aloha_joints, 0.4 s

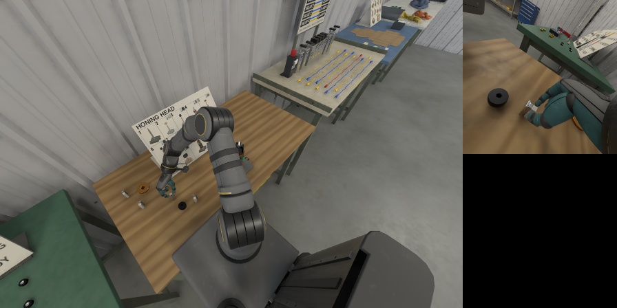R joints 32 55 32 99 14 49 -102, 416 65 40, -25 1 -97, 4 100 0, 9, tips 13 24 104, 13 55 106, 6 36 63. Torso joints 576. Base. Camera -8 105 760, 42 -43 -80, -72 -70 0
[0.562, 0.954, 0.550, 1.731, 0.238, 0.858, -1.780, 0.11, 0.013, 0.024, 0.104, 0.013, 0.055, 0.106, 0.006, 0.036, 0.063, 0.576, 0.000, 0.000, 0.000]

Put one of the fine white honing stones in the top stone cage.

[0.559, 0.967, 0.547, 1.725, 0.234, 0.850, -1.785, 0.00, 0.013, 0.029, 0.104, 0.014, 0.045, 0.106, 0.006, 0.036, 0.063, 0.576, 0.000, 0.000, 0.000]
